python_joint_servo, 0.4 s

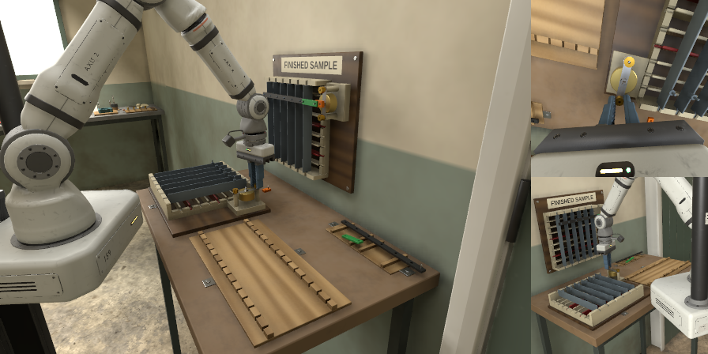R joints -34 33 111 0 36 170, 477 276 76, 1 1 -100, -69 72 0, 15. Torso joints 519. Base. Camera 493 -622 423, 1 94 -34, 100 -2 -3
arm.servo_j([-0.585, 0.568, 1.935, 0.001, 0.628, 2.960])
arm.gripper.move(0.015)
torso.move(0.519)
base.move(0.000, 0.000, 0.000)

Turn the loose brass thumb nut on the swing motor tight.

arm.servo_j([-0.585, 0.568, 1.935, 0.002, 0.634, 2.937])
arm.gripper.move(0.030)
